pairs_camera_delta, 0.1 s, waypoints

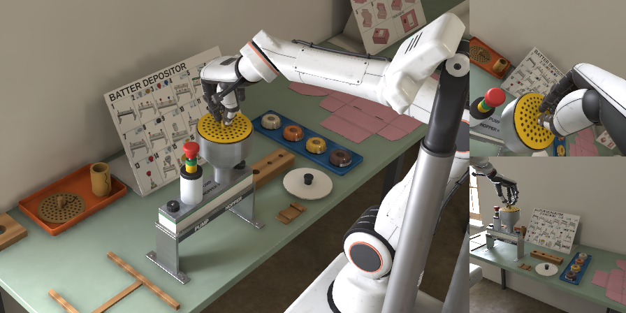R -27 -96 1653, 4 65 76, -61 -58 54, 4, tips 22 52 177, 30 75 178, 5 78 178, -18 70 173, -39 74 155. Base. Camera 1276, 3 -80 -60

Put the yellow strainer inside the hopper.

position x=-2 y=+43 z=+32 rotation rx=-0.5 ry=-0.3 rz=+0.4 grip=-4 thumb thumb_x=+1 thumb_y=+14 thumb_z=-4 index index_x=-1 index_y=-8 index_z=-3 middle middle_x=+1 middle_y=-7 middle_z=-3 ring ring_x=+0 ring_y=+0 ring_z=+0 little little_x=+0 little_y=+1 little_z=+0 | base forward=+0 left=+0 turn_left=+0.0
